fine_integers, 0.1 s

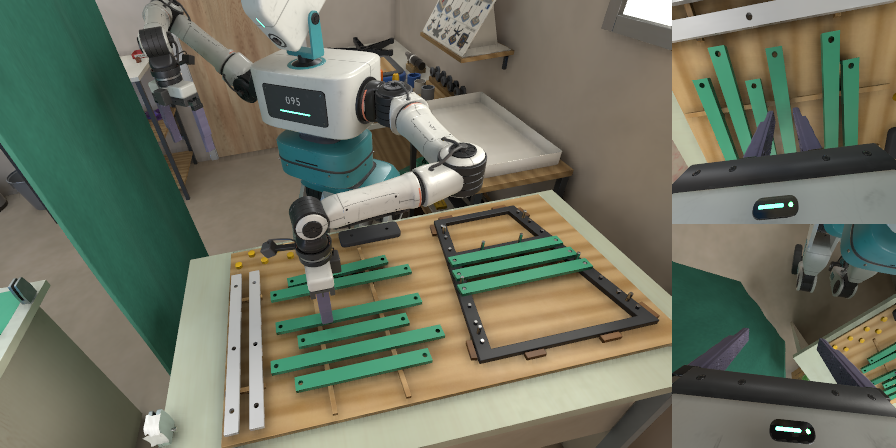R 310 -250 266, 0 0 -100, 0 100 0, 128. L 488 289 56, 0 0 -100, -73 -68 0, 34. Base. Camera 872 643 724, -61 -47 -64, -54 84 -10
31042,-24995,26618,2,31412,24,12800,48795,28925,5556,-28790,12556,-27,3411,0,0,0

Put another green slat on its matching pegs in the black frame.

31049,-24978,26616,2,31411,23,12800,48776,28914,4255,-28782,12561,-35,3411,0,3,2
